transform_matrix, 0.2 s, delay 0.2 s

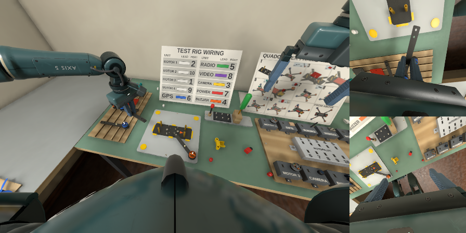R 330 -285 315, 0 -1 -100, -43 -90 1, 110. L 465 190 109, 0 0 -100, -83 55 0, 13. Base. Head 0 48. Camera 108 0 476, 67 0 -74, 0 -100 0
right matrix: 0.905 -0.426 0.001 0.330 -0.426 -0.905 -0.009 -0.285 0.005 0.008 -1.000 0.315; gripper: 0.110
left matrix: -0.553 -0.833 0.004 0.465 -0.833 0.553 0.003 0.190 -0.005 -0.002 -1.000 0.109; gripper: 0.013
base: 0.000 0.000 0.000
head: 0.001 0.837

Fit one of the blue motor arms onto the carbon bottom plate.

right matrix: 0.905 -0.426 0.001 0.330 -0.426 -0.905 -0.008 -0.285 0.005 0.007 -1.000 0.315
left matrix: -0.790 -0.613 0.003 0.501 -0.613 0.790 0.004 0.088 -0.005 0.002 -1.000 0.123; gripper: 0.000
